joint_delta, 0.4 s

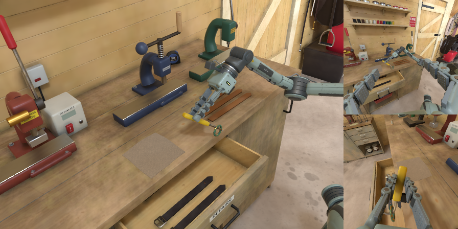R joints 64 39 -29 88 -109 75 13, 740 -198 1010, 64 50 -58, 40 -86 -30, 23. L joints 67 51 1 107 -59 83 7, 437 195 1271, 30 -94 -15, -92 -33 23, 116. Torso joints 290. Camera 759 575 1582, 6 -80 -59, -100 -2 -8

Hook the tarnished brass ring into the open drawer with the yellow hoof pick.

R440510461584479496502478
